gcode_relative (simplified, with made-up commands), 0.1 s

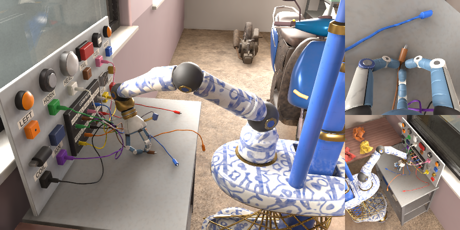R 492 48 9, -42 31 -85, 33 93 18, 15, tips 0 -16 133, 13 7 133, -14 8 133. Base. Camera 264 972 742, 11 -85 -51, -99 -13 1

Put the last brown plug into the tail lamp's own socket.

G91 G1 X0.0 Y0.0 Z0.0 A0.0 B0.0 C0.0 S15.2
